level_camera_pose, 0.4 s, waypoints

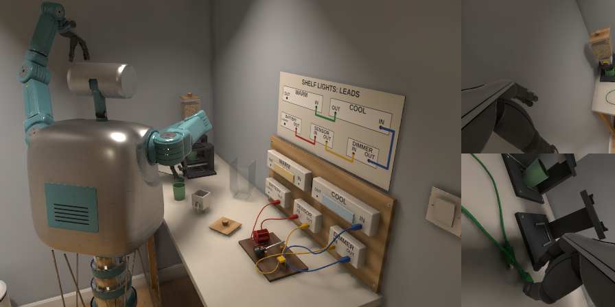R -245 675 1550, 22 95 -21, 70 0 72, 13, tips 16 27 124, 16 67 125, 6 43 74. L -687 121 1603, 0 100 0, -21 0 -98, 96, tips 15 12 123, 21 -106 124, 4 -106 125. Base. Camera 706, 0 34 94, 100 0 0
R439669638522595479570500572013t500500500i500500500m500500500 L328530651500600500479500402096t500500500i500500500m500500500 B500500500

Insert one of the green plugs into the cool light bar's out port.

R439673638521595479569500572007t500504500i500496500
